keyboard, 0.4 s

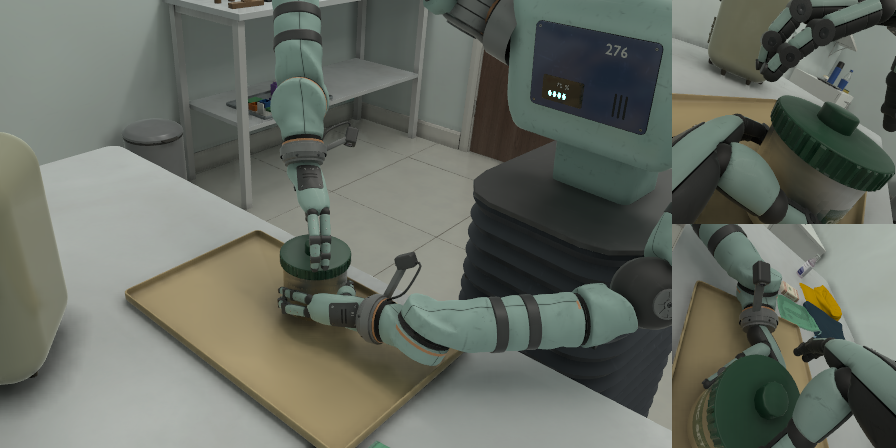R -17 463 767, -1 100 1, 15 1 -99, 81, tips 11 -26 94, 18 105 94, 3 108 93. L -15 537 758, -26 30 92, 96 -1 28, 81, tips 13 11 103, 18 -89 104, 4 -88 105. Base. Camera 573, 1 49 87, 100 -3 0

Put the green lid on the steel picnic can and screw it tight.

R> r1 w3 q45 middle 0 -1 1 L> x9
